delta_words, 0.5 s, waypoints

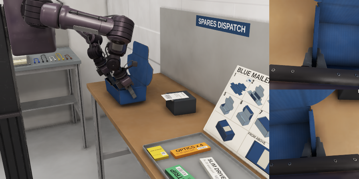R -26 543 1421, 42 89 16, 36 0 -93, 9. L -145 539 1632, 41 90 16, 35 1 -94, 9. Base. Camera 1447, -1 34 94, 100 3 0

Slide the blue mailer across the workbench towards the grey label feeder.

R left 5 up 2 away 7 tipaway 0 close 3 L left 4 down 1 away 7 tipaway 0 close 5 B502485488
